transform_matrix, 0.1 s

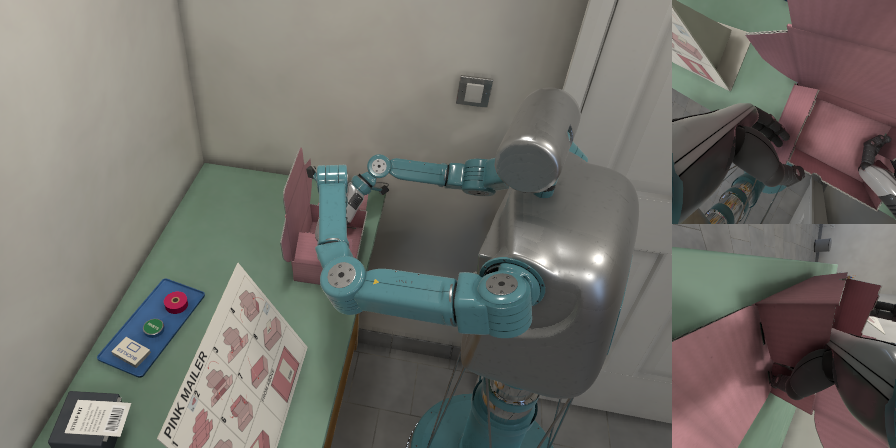R 625 -163 841, 74 13 -67, -29 95 -13, 0, tips 15 38 123, 21 50 125, 3 49 124. L 513 -12 971, -10 -66 -75, -10 -74 67, 45, tips 15 -17 125, 21 -77 125, 4 -77 125. Base. Camera 19 1036 2085, 32 -66 -68, -90 -44 1
right matrix: -0.615 -0.285 0.735 0.625 -0.285 0.950 0.130 -0.163 -0.735 -0.130 -0.665 0.841; gripper: 0.000; thumb: 0.015 0.038 0.123; index: 0.021 0.050 0.125; middle: 0.003 0.049 0.124
left matrix: 0.990 -0.100 -0.099 0.513 -0.141 -0.739 -0.659 -0.012 -0.007 0.666 -0.746 0.971; gripper: 0.045; thumb: 0.015 -0.017 0.125; index: 0.021 -0.077 0.125; middle: 0.004 -0.077 0.125
base: 0.000 0.000 0.000

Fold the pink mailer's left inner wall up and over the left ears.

right matrix: -0.607 -0.289 0.740 0.625 -0.292 0.948 0.130 -0.164 -0.739 -0.137 -0.660 0.832; thumb: 0.016 0.077 0.100; index: 0.018 0.026 0.111; middle: 0.004 0.043 0.121
left matrix: 0.991 -0.100 -0.089 0.510 -0.134 -0.736 -0.664 0.004 0.001 0.670 -0.743 0.977; gripper: 0.044; index: 0.021 -0.075 0.126; middle: 0.004 -0.077 0.126
